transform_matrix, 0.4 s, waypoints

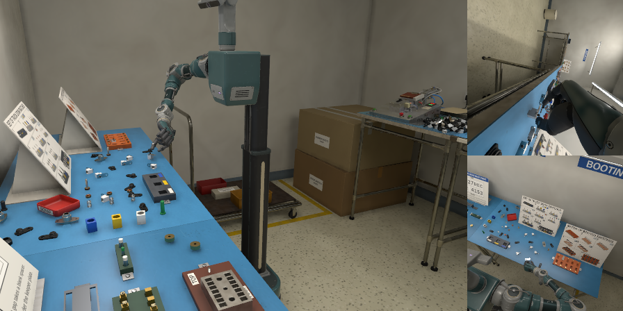R 357 -92 941, 72 41 -55, -50 87 -1, 17, tips 15 25 124, 15 69 126, 6 44 73, -10 41 65, -21 39 59. Base. Camera 652 1424 1389, -39 -87 -30, -91 40 1
matrix: -0.479 -0.496 0.724 0.357 -0.279 0.868 0.411 -0.092 -0.832 -0.005 -0.554 0.941; gripper: 0.017; thumb: 0.015 0.025 0.124; index: 0.015 0.069 0.126; middle: 0.006 0.044 0.073; ring: -0.010 0.041 0.065; little: -0.021 0.039 0.059
base: 0.000 0.000 0.000

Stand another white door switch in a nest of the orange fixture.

matrix: -0.501 -0.695 0.515 0.360 -0.484 0.719 0.499 -0.090 -0.717 0.000 -0.697 0.951; index: 0.015 0.068 0.126; middle: 0.006 0.043 0.074; ring: -0.010 0.040 0.066; little: -0.021 0.039 0.060
